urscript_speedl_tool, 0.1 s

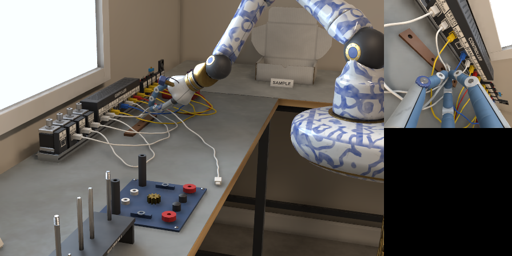R -105 462 1652, -74 57 36, 13 -41 90, 1, tips 0 -8 149, 7 4 149, -7 4 149. Base. Camera 527, 1 31 95, 100 -2 0

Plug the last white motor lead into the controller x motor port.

speedl(in_tool([0.058, 0.039, -0.070, -0.05, -0.03, 0.03]), a=5)
rq_move(241)
set_thumb([0.000, 0.000, 0.000])
set_index([0.000, 0.000, 0.000])
set_middle([0.000, 0.000, 0.000])
set_base([0.000, 0.000, 0.00])
